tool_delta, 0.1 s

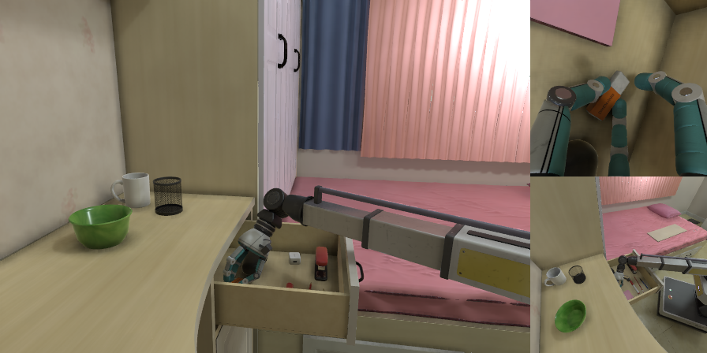R -82 535 924, -50 78 -39, -86 -39 32, 30, tips 0 -19 149, 25 14 147, -18 12 150. Camera 1147, 0 25 97, 100 0 0

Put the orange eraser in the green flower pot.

R500501501500500500496t500500500i500500500m502493500
